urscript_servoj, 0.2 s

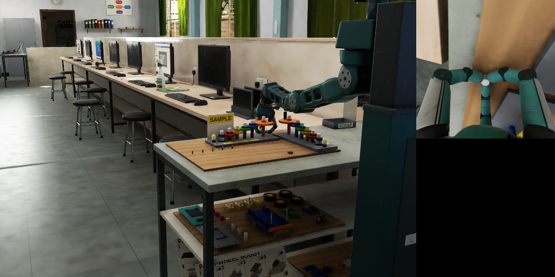R joints 4 64 37 -9 -55 -167, 756 -57 780, 11 -1 -99, -96 25 -10, 10, tips 0 -13 135, 12 7 135, -12 7 136. Torso joints 474. Base. Camera -960 968 1241, 89 -38 -24, -40 -92 0
servoj([0.0636, 1.1096, 0.6478, -0.1518, -0.9677, -2.9081])
rq_move(237)
set_thumb([0.000, -0.013, 0.135])
set_index([0.012, 0.007, 0.135])
set_middle([-0.012, 0.007, 0.136])
set_torso([0.474])
set_base([0.000, 0.000, 0.0000])

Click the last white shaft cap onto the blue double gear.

servoj([0.0638, 1.1169, 0.6842, -0.1472, -1.0107, -2.9160])
rq_move(255)
set_thumb([0.000, -0.004, 0.129])
set_index([-0.002, -0.001, 0.124])
set_middle([0.001, -0.001, 0.124])
set_base([0.000, 0.000, -0.0002])
